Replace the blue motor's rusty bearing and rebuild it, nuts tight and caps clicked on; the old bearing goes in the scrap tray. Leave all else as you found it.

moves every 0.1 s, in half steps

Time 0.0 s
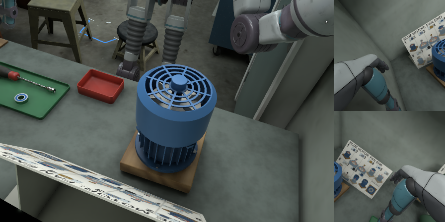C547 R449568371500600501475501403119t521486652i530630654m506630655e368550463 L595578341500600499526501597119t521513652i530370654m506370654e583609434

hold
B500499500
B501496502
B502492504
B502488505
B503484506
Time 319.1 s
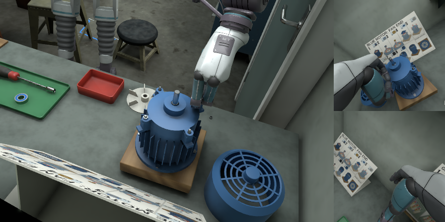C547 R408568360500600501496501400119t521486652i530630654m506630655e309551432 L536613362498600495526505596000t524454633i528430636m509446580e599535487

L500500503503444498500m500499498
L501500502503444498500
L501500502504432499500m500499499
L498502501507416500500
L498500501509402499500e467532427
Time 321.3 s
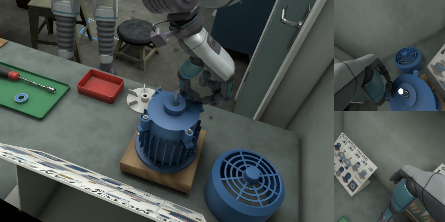C547 R408568360500600501496501400119t521486652i530630654m506630655e309550432 L535612362493600501401493515000t525455634i528429637m509444578e581552457

Lt500504500i500496500
Li500495499
hold
Li499499499m500501506
L500500500500502500500t500500499m500502509
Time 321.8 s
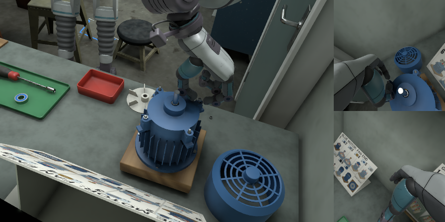C547 R408568360500600501496501400119t521486652i530630654m506630655e309550432 L535612362493600501401493515004t524458634i527424636m509444580e581552457

L500500500500510500500i499502500m500501510
L500500500499528498500m500500507
L503496500498566497500i500501500m500500505
L504492502496598495500m499500504e553456573
L504496502494612495500e559448588
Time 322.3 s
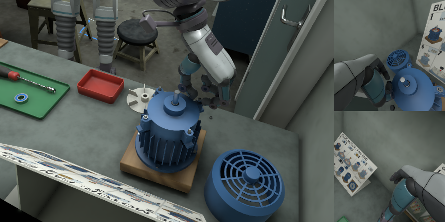C547 R408568360500600501496501400119t521486652i530630654m506630655e309550432 L535612362497600503418496557002t524458633i527425636m509446592e588547465

L502502503492608496500
L502508503492590499500
L502506499491566501500
L502504499495534504500
hold
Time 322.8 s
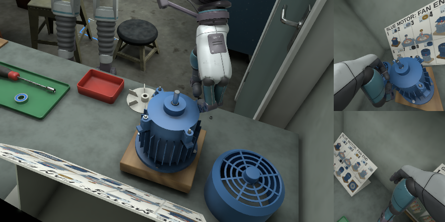C547 R408568360500600501496501400119t521486652i530630654m506630655e309550432 L536613362501600499475502597002t524458633i527425636m508446593e596539481

hold
L501500502498500501500
hold
L500500500
hold
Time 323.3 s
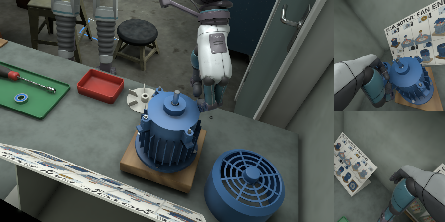C547 R408568360500600501496501400119t521486652i530630654m506630655e309550432 L536613362500600498475502597002t524458633i527425636m508446593e596539482

hold
L500498500i500501500
Lt500496500i501505500
L500498500t500495500
Li501505500
Lt500496500i500501500
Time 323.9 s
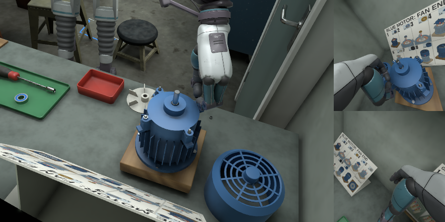C547 R408568360500600501496501400119t521486652i530630654m506630655e309550432 L536612362500600498475502597000t524454633i528429636m508446593e596539481

L500500500500498500500t500500499i500502498
L500500500500494500500t500497498i500505497m501500498
L500500500503484500500t501495496i501508496m501501496
L498500501506456501500t501493496
L498500501506428501500i502508496m500500496e472524444
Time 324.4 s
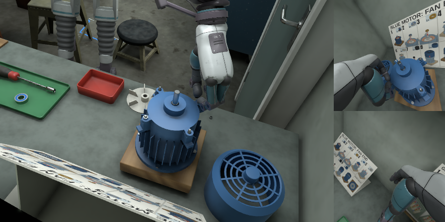C547 R408568360500600501496501400119t521486652i530630654m506630655e309550432 L536612362500600500460500592000t524455633i527430636m509446590e595541478

L498500501507414503500m500500496
L497500500507414503500t501493497m500500496
L496502501506426501500i501508496m500500496
L496500501503444500500e469520451
L496498501503464500500m500500496
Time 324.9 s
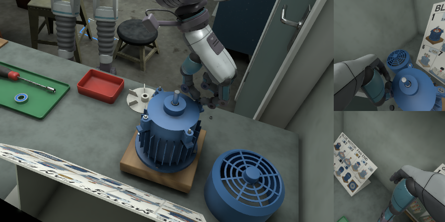C547 R408568360500600501496501400119t521486652i530630654m506630655e309550432 L536612362494600501410494544000t524454633i528430636m509446584e586548463

L497498502502478499500
L497498500502486499500m500500497
L497498500502488499500m500499498
L497498500502488499500
L497498500500490500500
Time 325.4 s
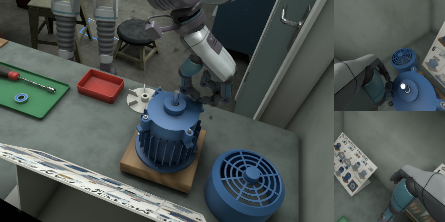C547 R408568360500600501496501400119t521486652i530630654m506630655e309550432 L535612362494600502405494529000t524454633i528430636m509445580e583550460

L496498501501494502500m500499499
hold
L497498500500498500500
hold
L497500500500498500500
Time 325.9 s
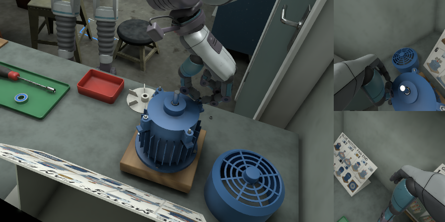C547 R408568360500600501496501400119t521486652i530630654m506630655e309550432 L535612362494600501404494526000t524454633i528430636m509444579e583550459

hold
L498498501500498500500
L498498501500498500500
L497498500500496500500
L497498500500496500500
